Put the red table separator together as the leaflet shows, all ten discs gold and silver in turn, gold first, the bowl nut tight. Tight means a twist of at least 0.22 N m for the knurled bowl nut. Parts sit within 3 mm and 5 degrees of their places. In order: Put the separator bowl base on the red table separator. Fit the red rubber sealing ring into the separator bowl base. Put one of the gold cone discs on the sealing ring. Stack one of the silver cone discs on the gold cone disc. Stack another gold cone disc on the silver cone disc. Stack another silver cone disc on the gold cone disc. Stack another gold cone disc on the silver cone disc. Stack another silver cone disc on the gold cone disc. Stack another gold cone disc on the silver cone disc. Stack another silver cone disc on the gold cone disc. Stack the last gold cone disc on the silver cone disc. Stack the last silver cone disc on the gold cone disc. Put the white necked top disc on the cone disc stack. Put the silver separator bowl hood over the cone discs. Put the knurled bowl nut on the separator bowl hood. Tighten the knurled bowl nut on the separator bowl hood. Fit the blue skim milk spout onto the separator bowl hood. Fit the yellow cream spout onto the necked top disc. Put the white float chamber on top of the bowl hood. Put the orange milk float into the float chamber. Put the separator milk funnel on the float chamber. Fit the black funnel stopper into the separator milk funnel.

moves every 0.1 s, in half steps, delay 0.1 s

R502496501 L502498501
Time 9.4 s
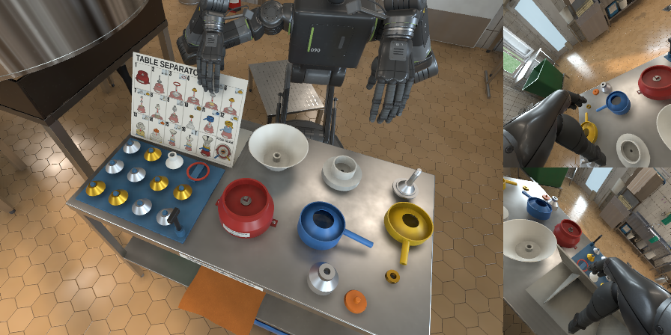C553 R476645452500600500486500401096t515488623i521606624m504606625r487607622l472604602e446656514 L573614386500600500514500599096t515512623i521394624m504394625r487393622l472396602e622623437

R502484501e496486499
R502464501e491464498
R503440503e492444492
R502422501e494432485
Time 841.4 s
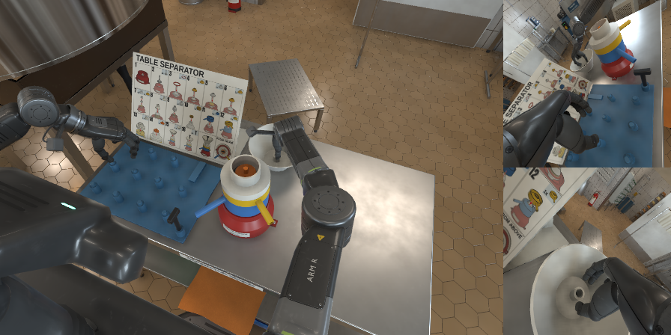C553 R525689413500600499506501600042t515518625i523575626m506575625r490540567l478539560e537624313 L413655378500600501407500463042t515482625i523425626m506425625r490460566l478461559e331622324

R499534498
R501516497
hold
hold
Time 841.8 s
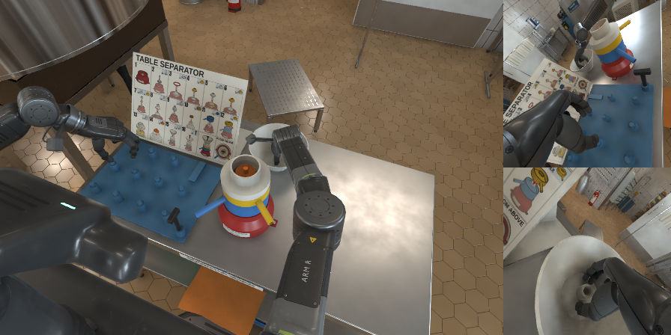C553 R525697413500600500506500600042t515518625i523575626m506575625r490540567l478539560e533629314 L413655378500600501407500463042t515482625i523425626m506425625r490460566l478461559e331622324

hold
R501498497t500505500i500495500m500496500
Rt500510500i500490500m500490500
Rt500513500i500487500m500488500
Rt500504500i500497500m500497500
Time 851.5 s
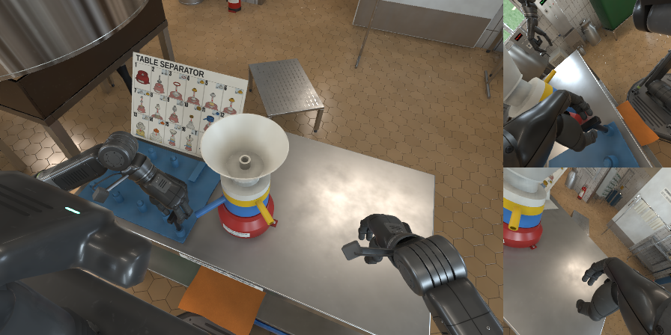C553 R565655312500600500514500599035t515522624i524572625m507572625r490540566l479539560e582611212 L450674343499600500408500539027t515474624i523432625m506432626r490460566l479461559e360654340

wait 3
L498498501
hold
L498498501
hold
hold
Lt500496500i500504500m500506499
hold
Lt500496500i500504500m500505500
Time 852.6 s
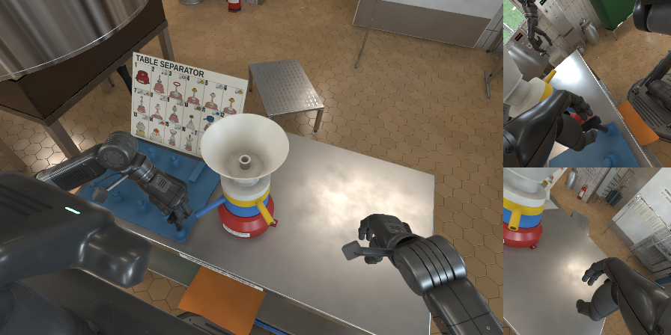C553 R565655312500600500514500599035t515522624i524572625m507572625r490540566l479539560e582611212 L450674343499600500408500539023t515472624i524434625m506435625r490460566l479461559e360654340

Lt500497500i500504500m500504500
Lt500497500i500504500m500504500
Lt500497500i500504500m500505500
Lt500497500i500504500m500504500
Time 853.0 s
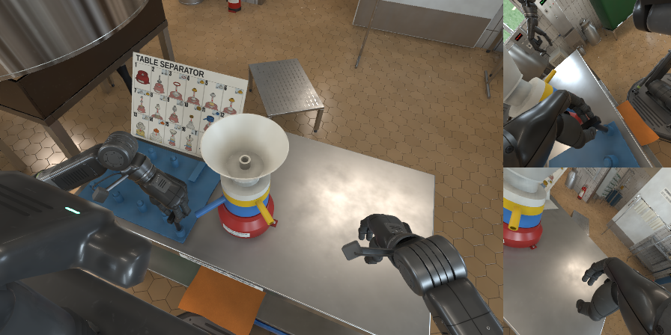C553 R565655312500600500514500599035t515522624i524572625m507572625r490540566l479539560e582611212 L450674343499600500408500539014t515468624i524439625m506440625r490460566l479461559e360654340

Lt500501500i500504500m500499500
Li500505500m500499500
Lt500496499i500501499m500503499
Lt501490498i499501499m500505499r500500498l500500498
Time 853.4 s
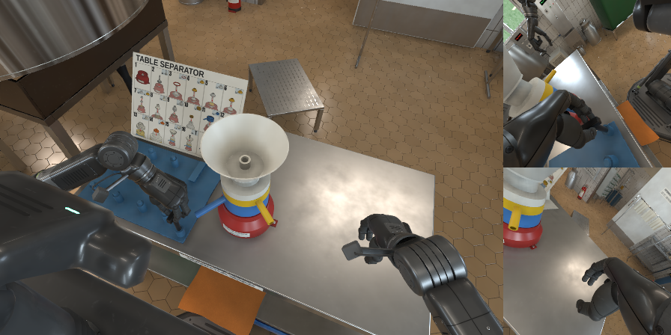C553 R565655312500600500514499599035t515522624i524572625m507572625r490540566l479539560e582611212 L450674343499600500408500539013t515470624i524442626m506441625r490460566l479461559e360654340

Lt501486497i499502499m500506498r500500497l501500497
Lt501488497i499504499r500500497
Li499506498m500507497r500500497l501499497
Lr500500497
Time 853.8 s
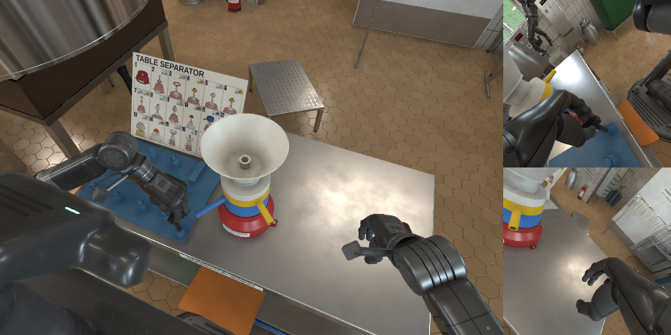C553 R565655312500600500514499599035t515522624i524572625m507572625r490540566l479539560e582611212 L450674343499600500408500539010t516466624i523441625m506442626r490460563l479461557e360654339

Lr500500497l500500498
Lr500500497l500500498
L498486501
L498462501r500499497l500499498
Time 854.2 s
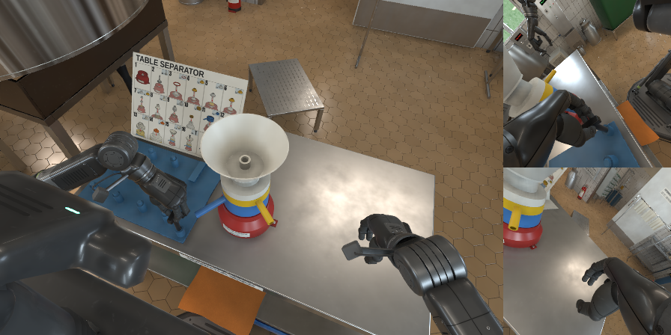C553 R565655312500600500514500599035t515522624i524572625m507572625r490540566l479539560e582611212 L450674343499600500408500539009t516467624i523442625m507442625r490460560l479460554e360654339

L503436501499498498500
L508414503499492498500
L516400506500486500500r500499499l500499499
L522396510500478500500
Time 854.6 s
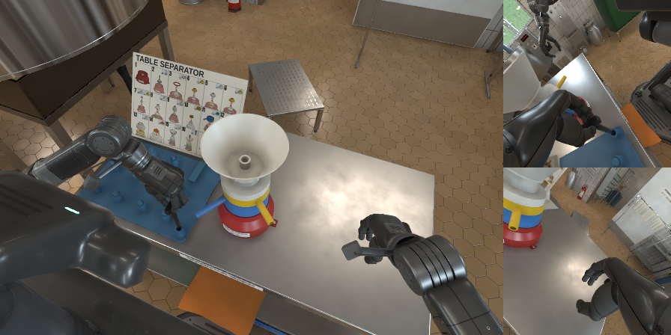C553 R565655312500600500514500599035t515522624i524572625m507572625r490540566l479539560e582611212 L451659344500600500406500535009t516467624i523442625m507442625r490459557l478459552e362650344

L526394511498474501500
L526392511498474501500r499499499
L526394511500474500500
L526394511500474500500
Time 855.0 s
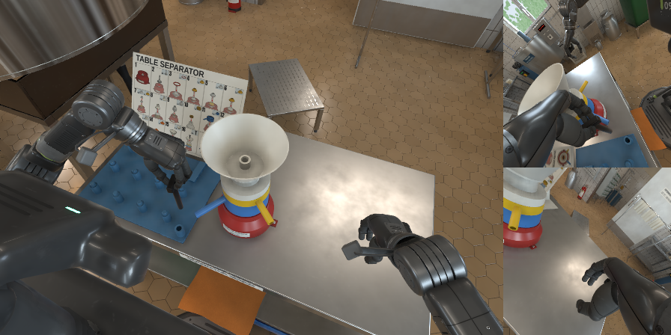C553 R565655312500600500514500599035t515522624i524572625m507572625r490540566l479539560e582611212 L457637346500600499402500518009t516467624i523442625m507443625r490458556l478458551e373640355

R497498499 L526392511500474500500
L526392511500474500500e545408529
L526394511500474500500e536398519
L526394511500474500500e526392511
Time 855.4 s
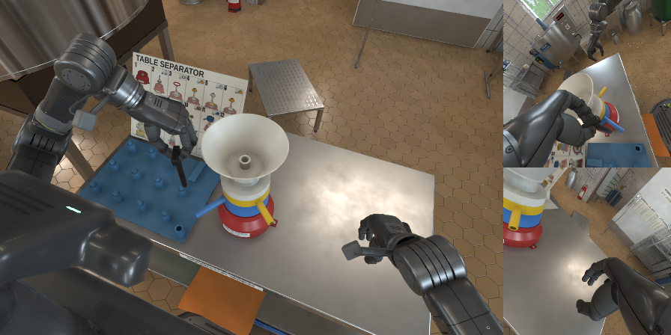C553 R565655312500600500514500599035t515522624i524572625m507572625r490540566l479539560e582611212 L463614349500600499400500498009t516467624i523442625m507443625r490458556l478458551e385623363

L527400512500472500500e523394503
L530414513502468499500e525410498
L534436514502464499500e520416491
L537460515502462499500e520434491
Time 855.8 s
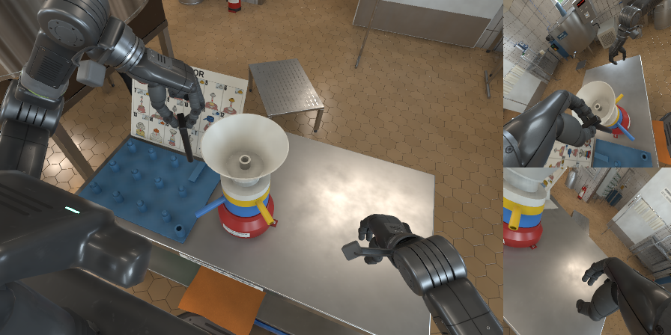C553 R565655312500600500514500599035t515522624i524572625m507572625r490540566l479539560e582611212 L470595351499600499403499476009t516467624i523442625m507443625r490458556l478458551e391601364

L535480516502462499500e527456493
L537490515499462498500
L538496517499462498500
L538498517502462499500
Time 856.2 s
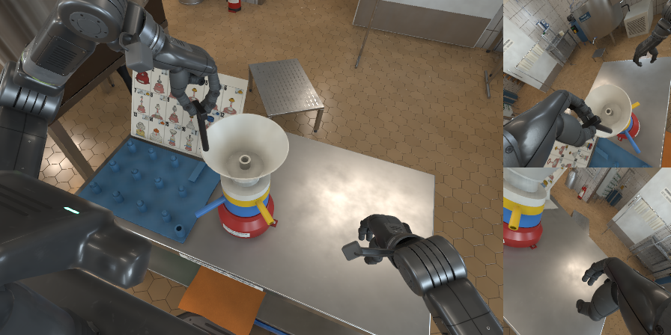C553 R565655312500600500514500599035t515522624i524572625m507572625r490540566l479539560e582611212 L478591354500600499413499450009t516467624i523442625m507443625r490458556l478458551e396590362

L537498515502462499500e525458487
L536500513500462500500e522454484
L535498516500462500500e535462485
L537498515502464499500e540462483
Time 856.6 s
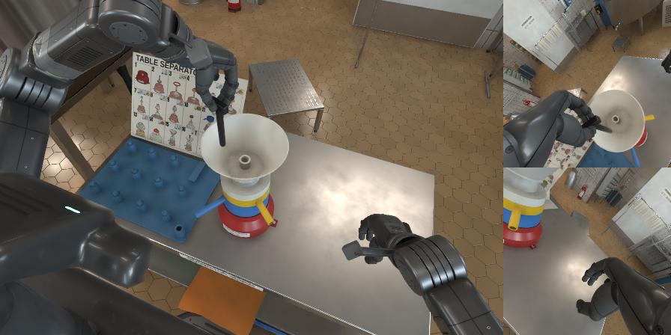C553 R565655312500600500514500599035t515522624i524572625m507572625r490540566l479539560e582611212 L486591357500600499428499430009t516467624i523442625m507443625r490458556l478458551e402582360

L537498515502464499500e536456478
L537500515502462499500
L531508511500468500500e540476483
L521518508500478500500i500504499m499507497r500499500e525482487
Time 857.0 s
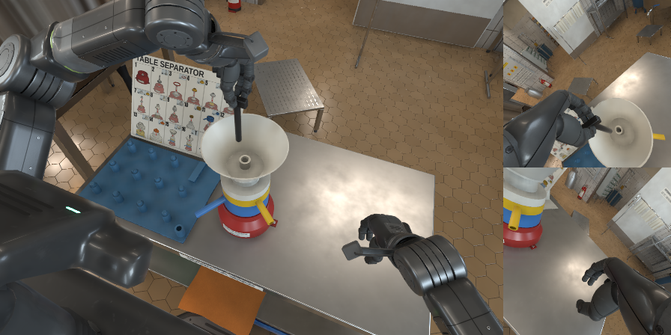C553 R565655312500600500514500599035t515522624i524572625m507572625r490540566l479539560e582611212 L494591361500600499450499413009t516467624i523442625m507443625r490458556l478458551e411575356

L509520505500486500500e505486491
L501510502
hold
hold
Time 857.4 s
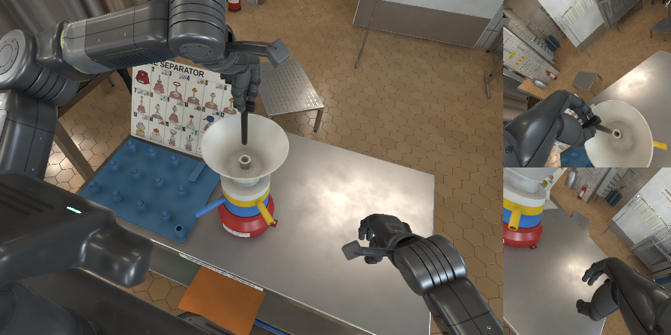C553 R565655312500600500514500599035t515522624i524572625m507572625r490540566l479539560e582611212 L497595362499600499461499408010t516467624i524441626m506443625r490457556l478458551e414572354

hold
hold
hold
L496498500
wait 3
L497500499500502500500
L497500499499504498500
